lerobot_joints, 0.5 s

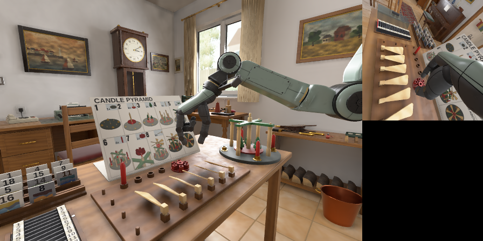R joints -54 17 99 12 -82 -18, 378 503 127, -1 -2 -100, 29 96 -2, 19, tips 20 30 148, 20 83 150, 8 52 89, -13 49 80. Torso joints 670. Camera -105 724 273, 92 -35 -16, -35 -94 -1
{"j1.pos": -53.6, "j2.pos": 16.7, "j3.pos": 98.9, "j4.pos": 11.6, "j5.pos": -81.7, "j6.pos": -17.7, "grip.pos": 16, "thumb_x.pos": 19.7, "thumb_y.pos": 29.8, "thumb_z.pos": 148.4, "index_x.pos": 20.1, "index_y.pos": 82.9, "index_z.pos": 150.1, "middle_x.pos": 7.7, "middle_y.pos": 52.0, "middle_z.pos": 89.1, "ring_x.pos": -13.3, "ring_y.pos": 48.7, "ring_z.pos": 79.6, "t1.pos": 670.3}

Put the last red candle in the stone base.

{"j1.pos": -62.5, "j2.pos": 29.4, "j3.pos": 78.3, "j4.pos": 2.1, "j5.pos": -71.2, "j6.pos": -3.3, "grip.pos": 16, "thumb_x.pos": 19.6, "thumb_y.pos": 29.3, "thumb_z.pos": 148.4, "index_x.pos": 20.6, "index_y.pos": 82.3, "index_z.pos": 149.4, "middle_x.pos": 7.4, "middle_y.pos": 52.5, "middle_z.pos": 88.9, "ring_x.pos": -13.3, "ring_y.pos": 48.7, "ring_z.pos": 79.7, "t1.pos": 670.3}
